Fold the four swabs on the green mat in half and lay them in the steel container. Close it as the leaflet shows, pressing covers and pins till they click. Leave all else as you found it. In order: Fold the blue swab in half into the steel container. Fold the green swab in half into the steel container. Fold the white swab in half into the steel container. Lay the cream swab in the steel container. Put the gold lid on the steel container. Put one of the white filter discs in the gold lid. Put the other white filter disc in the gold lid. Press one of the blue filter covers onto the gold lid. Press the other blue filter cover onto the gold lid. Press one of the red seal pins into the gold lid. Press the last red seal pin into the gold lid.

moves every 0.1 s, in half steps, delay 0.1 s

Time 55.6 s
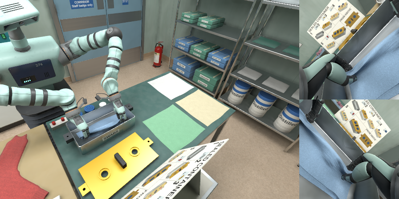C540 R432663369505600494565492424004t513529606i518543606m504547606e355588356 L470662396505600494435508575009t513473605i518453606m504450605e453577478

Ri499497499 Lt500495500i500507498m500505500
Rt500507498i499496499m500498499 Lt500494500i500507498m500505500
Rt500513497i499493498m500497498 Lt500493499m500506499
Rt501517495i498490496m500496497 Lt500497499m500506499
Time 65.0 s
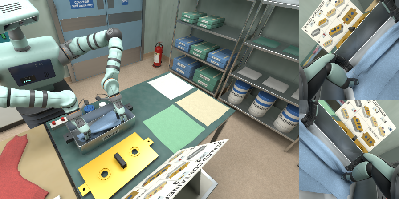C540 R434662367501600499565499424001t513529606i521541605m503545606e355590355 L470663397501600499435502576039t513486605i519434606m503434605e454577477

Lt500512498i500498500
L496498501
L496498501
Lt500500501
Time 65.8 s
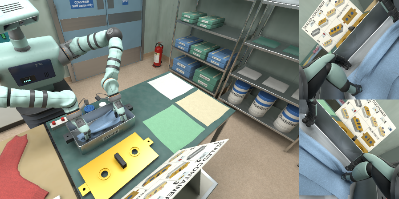C540 R434662367501600499565499424001t513529606i521541605m503545607e355590355 L469664398501600499435502576055t513497604i518430605m503429605e454578477

L498502502t501494500
L496502501t500494500
Lt500493500
L498500502
Lt501494501
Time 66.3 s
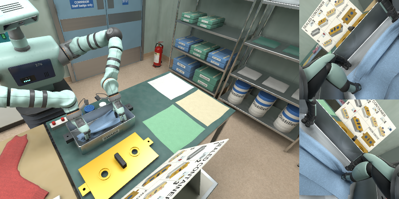C540 R434662367501600499565499424001t513529606i521541605m503545607e355590355 L469664398500600499435501576051t512493604i518430605m503429605e454577477

hold
Lt501495501
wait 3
R498500500 Lt500497500
R498502500 Lt500498500
hold
R498500500
Lt501499500
hold
Lt501499499
hold
hold
Lt500499500
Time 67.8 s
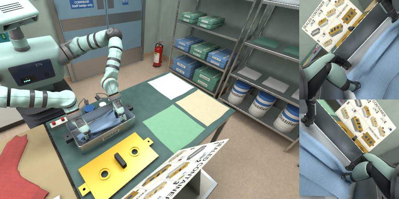C540 R434663367501600499565499424001t513529606i521541605m503545606e355590355 L469664398501600499435501576049t513491604i518430605m503429605e454577478

hold
Ri496490496m500494497
R496500501t500510496i497498499m500501498 Lt500500501
R495502503t500492499i499514502m500515500
R495500503t500480498i500528501m501520499
R493498503t501478499i499529500m501519500
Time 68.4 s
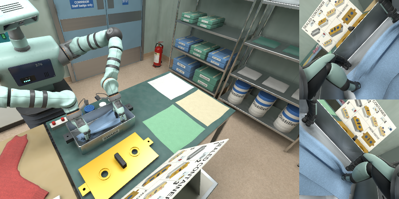C540 R434663367501600499565499424008t512528605i519545606m503552606e355590355 L469664398501600499435501576049t513491604i518430605m503429605e454577478

R493498503i498523498m500515499 L498502502
R495498505t500492499i498510497
R495496505t500498500i499503499
R495496503
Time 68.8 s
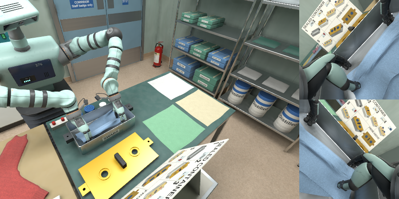C540 R433663368501600499565499424050t513508604i517571605m503570605e355590355 L469663398501600499435501576049t513491605i518430605m503429605e454577478

R495498503
R493498503 Lt500501500
R493500503
R495502503
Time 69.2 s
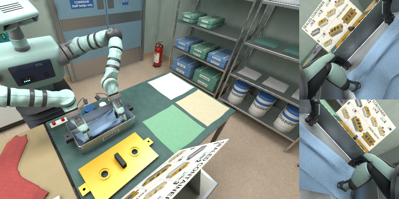C540 R432663369501600499565499424050t513508605i517571605m503571605e355589355 L469663398500600499434501576049t513491605i518430605m503429605e454577478

R495502505
R495502505
R495502505t500499500
R493502505 Lt500502500
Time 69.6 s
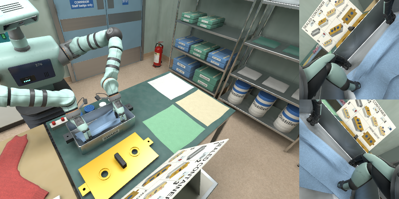C540 R432663370501600499565499424049t513509605i517571605m503571605e355589355 L469664398501600499434501576049t513491605i518430605m503429605e454577478

hold
R495502503
Rt500498500
hold
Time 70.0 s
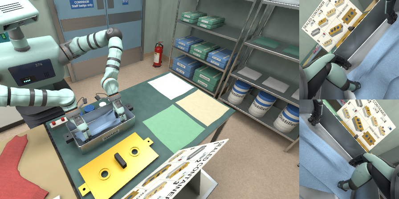C540 R431663370501600500565499424049t513510604i517571605m503571605e355589355 L469664398501600499434501576049t513491604i518430605m503429605e454577478

Rt500497500
hold
Rt500495500i500502500m500502500
R496500501t500488500i500508500m500508500
Rt500481499i500513500m500513500
R496502501t500478496m500515500 Lt500502500
R495502503t500482495i500509500
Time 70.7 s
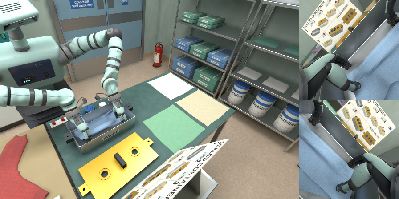C540 R431663370501600500565499424066t513499605i517578605m503577605e355589355 L469664398501600499434501576049t513491604i518430605m503429605e454577478

Rt500489495
R498500502t500496498i500503500
R498500502t500505502
R498502502t500509504
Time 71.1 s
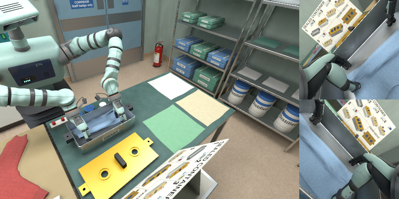C540 R431664371501600499565499424081t513482600i517587605m503587605e355589355 L469664398501600499434501576049t513492604i518430605m503429605e454577478

R498502502m501501500
R496502501t500507503 Lt501502500
R496502501t500507503
Rt500507503m501499501
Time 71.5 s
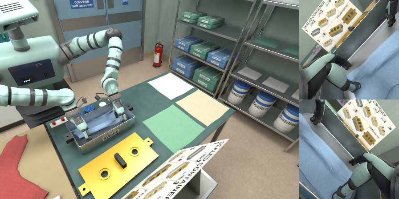C540 R430664371501600499565499424081t513487602i517586605m503589605e355589355 L469664398501600499434501576049t513492604i518430605m503429605e454577478

R496502501t500507503m500499501
hold
Rt500507502m500498500
Rt500507502
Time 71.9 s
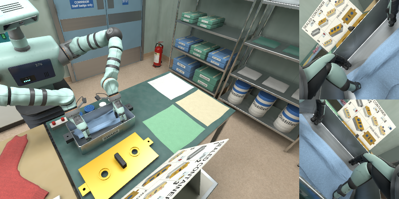C540 R430664372501600500565499424081t513490603i517586605m504589605e355589355 L469664398501600499434501576050t513492604i518430605m503429605e454577478

Rt500507502m500497500
hold
R498502500t500507502 Lt500501501
R498496500 L498496500
R498488500t501507502m499500500 L498488500
R498478500m500501500 L498476502
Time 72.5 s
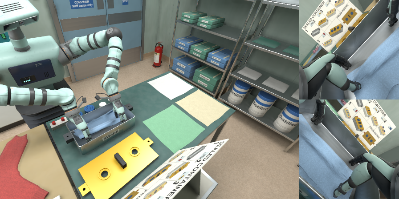C540 R430663372500600500565500424080t513494605i517586605m504586605e355589355 L469663398501600499435501576050t513493605i518430605m503429605e454577478

R498468502t501500500 L496466501t500499500
R496458501t500496499m500501500 L495458503
R494452501t499494499 L495452503t500499499
R494452501 L493452505
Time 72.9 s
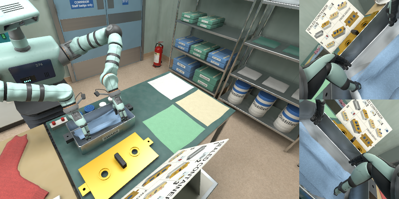C540 R430656372501600499565499424079t513495605i517586605m504587605e354584355 L469656398501600499435502576050t513492605i518430605m503429605e453574480

R494454501 L490452508
R494454501 L490454512
R491452503 L485456514e498494524
R489454504 L485454516
